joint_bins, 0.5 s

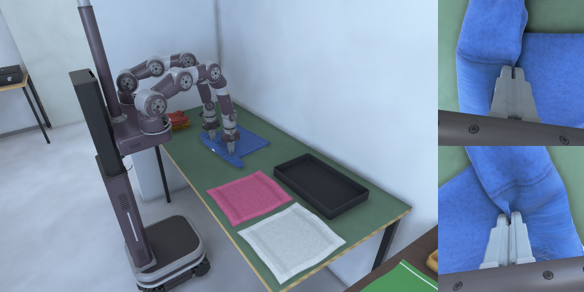R joints -11 69 11 85 0 16 -65, 467 -108 796, -1 0 -100, -97 24 1, 4. L joints -16 71 3 94 0 11 -75, 452 78 802, 1 0 -100, 100 -3 1, 2. Torso joints 798. Base. Camera -191 -1239 1629, 39 76 -52, 86 -50 -7

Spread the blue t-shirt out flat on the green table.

128 120 130 136 127 124 126 16 127 122 129 133 128 127 129 0 128 128 128 128
